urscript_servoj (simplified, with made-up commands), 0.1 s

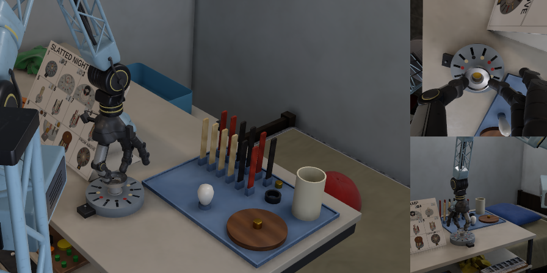R joints -3 56 -17 112 38 19 -14, 621 -127 96, -4 -4 -100, 87 -50 -1, 41, tips 0 -34 176, 30 95 176, 0 31 178, -30 95 176. Torso joints 730. Base. Camera -799 -397 1053, 86 2 -51, 5 -100 5
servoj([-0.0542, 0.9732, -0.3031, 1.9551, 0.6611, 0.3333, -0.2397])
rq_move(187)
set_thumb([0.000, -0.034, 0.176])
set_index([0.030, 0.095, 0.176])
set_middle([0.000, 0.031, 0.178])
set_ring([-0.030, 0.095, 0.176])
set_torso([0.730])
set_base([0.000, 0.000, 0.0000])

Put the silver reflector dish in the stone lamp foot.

servoj([-0.0320, 0.9787, -0.2829, 1.9527, 0.6669, 0.3230, -0.2545])
rq_move(212)
set_thumb([0.000, -0.026, 0.174])
set_middle([0.000, 0.019, 0.175])
set_base([0.000, 0.000, 0.0001])
